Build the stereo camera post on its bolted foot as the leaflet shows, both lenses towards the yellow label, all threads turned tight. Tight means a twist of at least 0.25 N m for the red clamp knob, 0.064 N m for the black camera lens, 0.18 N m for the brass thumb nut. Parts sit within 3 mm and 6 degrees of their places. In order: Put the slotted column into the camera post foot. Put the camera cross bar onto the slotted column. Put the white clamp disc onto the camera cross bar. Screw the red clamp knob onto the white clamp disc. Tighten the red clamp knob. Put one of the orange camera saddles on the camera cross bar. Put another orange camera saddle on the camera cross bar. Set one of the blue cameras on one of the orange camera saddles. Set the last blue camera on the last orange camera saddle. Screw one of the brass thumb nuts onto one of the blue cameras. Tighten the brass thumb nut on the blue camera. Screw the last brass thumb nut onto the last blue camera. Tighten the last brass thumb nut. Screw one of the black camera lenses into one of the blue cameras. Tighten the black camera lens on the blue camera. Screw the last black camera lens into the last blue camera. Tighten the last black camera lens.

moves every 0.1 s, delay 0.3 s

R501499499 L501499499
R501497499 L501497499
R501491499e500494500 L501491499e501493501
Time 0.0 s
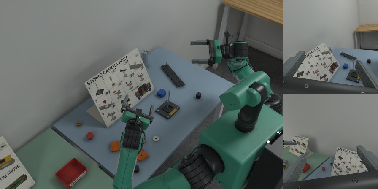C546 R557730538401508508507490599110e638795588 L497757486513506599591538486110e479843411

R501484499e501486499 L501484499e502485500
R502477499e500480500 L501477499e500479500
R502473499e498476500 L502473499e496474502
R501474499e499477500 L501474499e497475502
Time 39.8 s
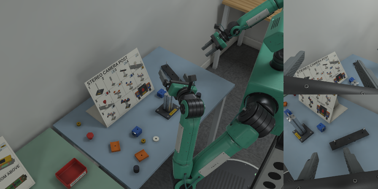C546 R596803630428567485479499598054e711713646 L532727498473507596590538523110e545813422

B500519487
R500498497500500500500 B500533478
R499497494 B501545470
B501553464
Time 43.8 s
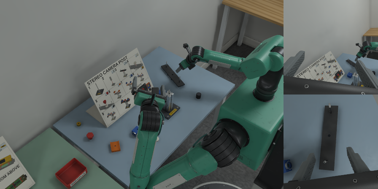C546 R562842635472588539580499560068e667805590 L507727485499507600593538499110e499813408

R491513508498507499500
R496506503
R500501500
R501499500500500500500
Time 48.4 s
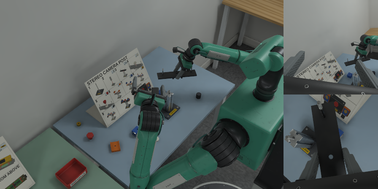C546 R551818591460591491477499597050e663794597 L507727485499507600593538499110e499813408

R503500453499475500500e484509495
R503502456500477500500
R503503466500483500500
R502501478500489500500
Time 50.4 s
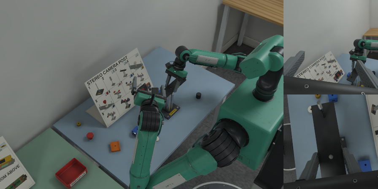C546 R540820567473591469424500565050e644797595 L507727485499507600593538499110e499813408

R501506500
R502504499
R502503499
R501503499
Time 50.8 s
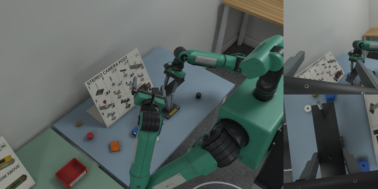C546 R539823568473591469424500565050e644798594 L507727484499507600593538499110e499813408

R501501500
R501499500
hold
hold
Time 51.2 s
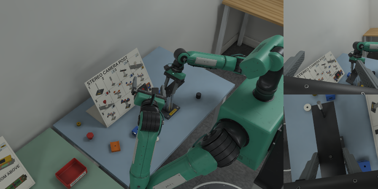C546 R540825568473591469424500565050e644798594 L507727484499507600593538499110e499813408

R501501499
R501504499
R500507499
R500509499
R501509499
R501507500
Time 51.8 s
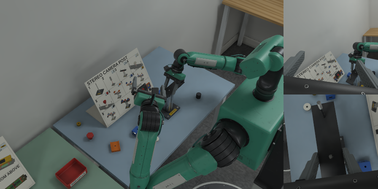C546 R539827568473591469424500565050e644799593 L507727484499507600593538499110e499813408

R501504500
R501501499
R501500499
hold
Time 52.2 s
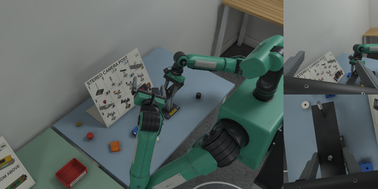C546 R539831568473591469424500565050e645800593 L507727484499507600593538499110e499813408

hold
R501500499500500500514
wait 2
R501497500
R502493502
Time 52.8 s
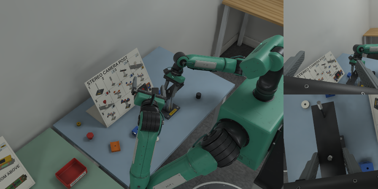C546 R539831568473591469424500565064e645801593 L507727484499507600593538499110e500813408

R504489503
R507481506
R509475508
R509472506
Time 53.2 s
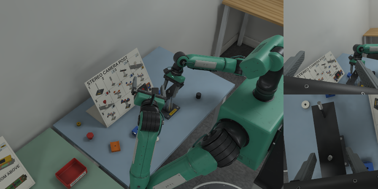C546 R540829568473591469424500565064e645799593 L507727484499506600593538499110e500813408

R509474500499501501500
R509482487497503502500e506503499
R508491473496504504500
R505501459495504505500
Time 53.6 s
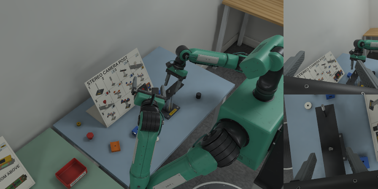C546 R543819571473591469424500565064e647795596 L507727484499506600593538499110e500813408

R502506453495505505488
R499511451494506505500
R497515452494506506500
R494519454495506506500
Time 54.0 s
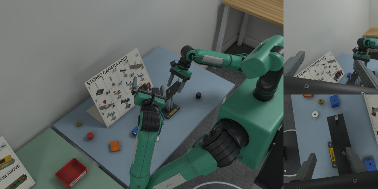C546 R545816558465587465429499570064e650801593 L507727484499506600593538498110e499813408

R492522457495506506500
R488525460494505507500
R486528463495505507500
R483531468495506506500
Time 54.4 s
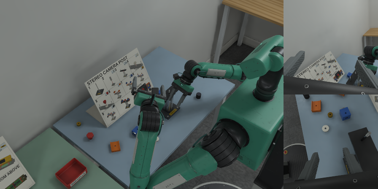C546 R543824537454581462435499576052e651812584 L507727484499507600593538499110e499813408

R481534473495506506500
R479535482496506507500
R479534489497505507500
R483526495497504505500
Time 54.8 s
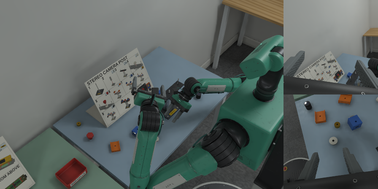C546 R536837522444573460442500581052e651824572 L507727484499507600593538499110e499813408

R489517499498503503500
R495508500
hold
hold
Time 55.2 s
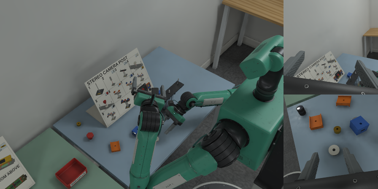C546 R527850517436566461448500585052e651830563 L507727484499507600593538499110e499813408

hold
hold
R498503499
R494508497
R490514493
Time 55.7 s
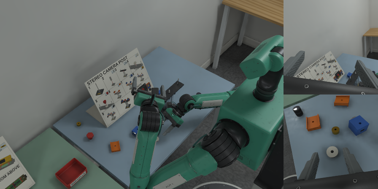C546 R526852517435565461448499586052e650830563 L507727484499506600593538499110e500813408

R487519491
R489519493
R493516495
R497511497
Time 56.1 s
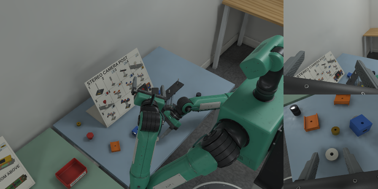C546 R522858514435565461448499585052e647832560 L507727484499506600593538499110e499813408

R499506498500500501500
hold
hold
R501499501500500500460
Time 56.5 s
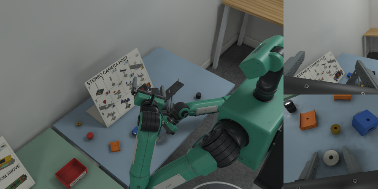C546 R519864513435565461448499585052e645833557 L507727484499506600593538499110e499813408

R501499501500500500460
R501499500500500500460
R502499500500500500468
hold
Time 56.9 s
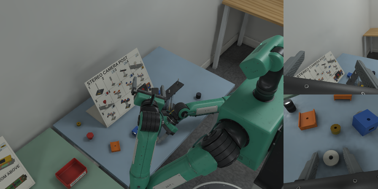C546 R519864513435565461448499585032e645833557 L507727484499506600593538499110e499813408

R501499500
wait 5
R501496500
R501490500500501500500
R502480502500502500500
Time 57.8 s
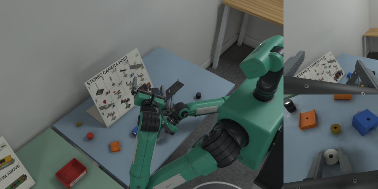C546 R519864513435565461448499585031e645833557 L507727484499506600593538499110e499813408

R503471505500503500500
R506463510500506500500
R508457514500508501500
R511456519500509501500
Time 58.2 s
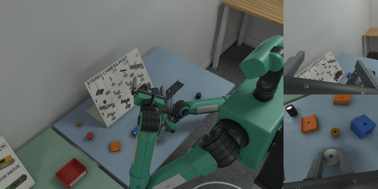C546 R520856514434565463450499587031e645832558 L507727484499506600593538499110e499813408

R513457524500509500500
R514460528500510500500
R516465531500510500500
R518469534500509500500
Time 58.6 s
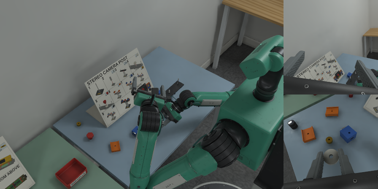C546 R524837522429565472463499593031e648831562 L507727484499506600593538499110e500813408

R520472535500509500500
R521476538500509500500
R522481540500509501500
R523486542500510501500
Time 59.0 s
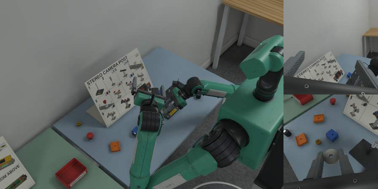C546 R531823537426565483477499597031e654827568 L507727484499506600593538499110e500813408

R524491542500510500500
R522497540500509500500
R520502537500508500500
R516503528500506500500
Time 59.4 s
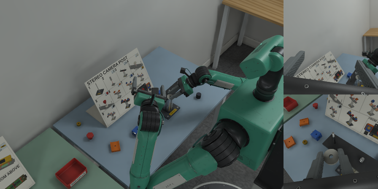C546 R541817556424564494491499600031e666822574 L507727484499506600593538498110e500813408

R510503517500504500500
R504502507
hold
R501499500
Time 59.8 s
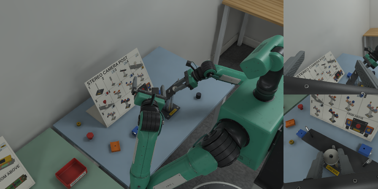C546 R548818568423564500500500600031e676818575 L507727485499507600593538498110e500813408

hold
R501499499
R497500499
R492500499
R487500499
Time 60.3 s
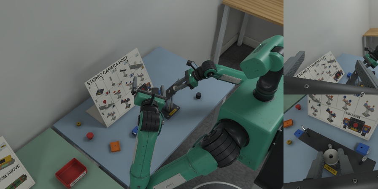C546 R548818569423564501501500600031e676818575 L507727484499507600593538499110e499813408

R483501499
R485501499
R489502499
R494503499
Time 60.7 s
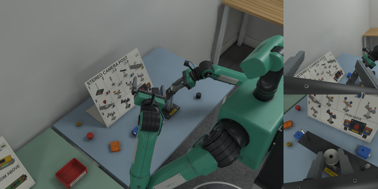C546 R542819569423564501501499600031e670820575 L507727484499507600593538499110e499813408

R498504499
R501504499
R501504500
R501503500
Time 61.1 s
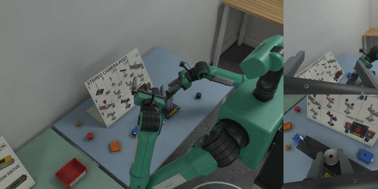C546 R539820569423564501501499600031e666821574 L507727484499507600593538499110e499813408

R501502499
hold
hold
R501499500
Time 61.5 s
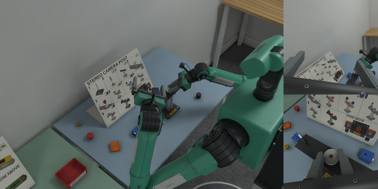C546 R539822569423564501501499600031e667821574 L507727484499507600593538499110e499813408

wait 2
R501502500
R501505499
R501507499
R501508500
R501507500
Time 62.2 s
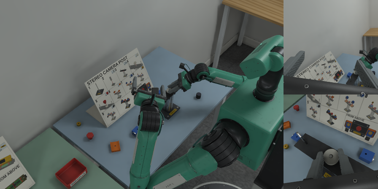C546 R539823569423564501501499600031e668822573 L507727484499507600593538499110e499813408

R501504499
hold
hold
R501500500500500500517 L494502501498500498460
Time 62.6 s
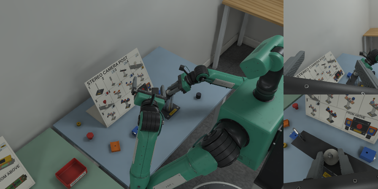C546 R539826569423564501501499600031e669822572 L507727484499506600593538499110e499813408

R501499500 L486506504495500496460
L477513507491499494460
R502497500 L469520509488498492473
R506495499 L466527510487498491500
